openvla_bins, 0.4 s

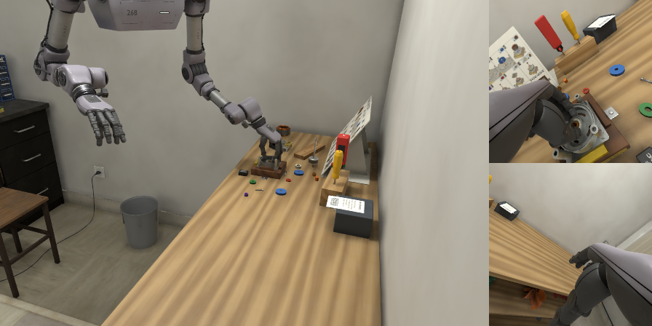R -381 -63 1015, 15 98 11, 74 -4 -67, 96, tips 15 -12 123, 26 105 124, 5 106 125, -16 106 122, -40 102 103. L 105 -23 1503, -4 92 39, -95 -16 28, 20, tips 15 -29 125, 22 -64 125, 5 -64 125, -12 -41 59, -27 -38 53. Base. Camera 658, 3 -91 -41

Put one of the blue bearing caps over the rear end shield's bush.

128 128 128 128 128 128 255 128 128 128 128 128 128 128 128 128 128 128 128 128 128 128 134 108 91 128 150 137 128 128 138 128 129 118 128 128 118 128 128 128 132 128 128 131 128 128 128
